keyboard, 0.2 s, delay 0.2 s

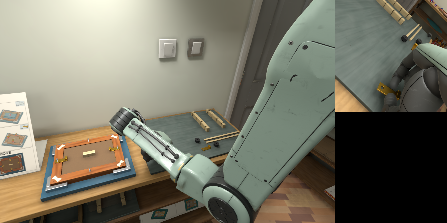R -19 549 536, 0 100 0, 84 0 55, 2, tips 22 39 129, 25 69 131, 8 52 78, -13 50 70. Base. Camera 588, 3 52 85, 100 -5 0

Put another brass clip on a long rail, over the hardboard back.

> a7 r1 s2 q5 x2 ring 0 2 -1
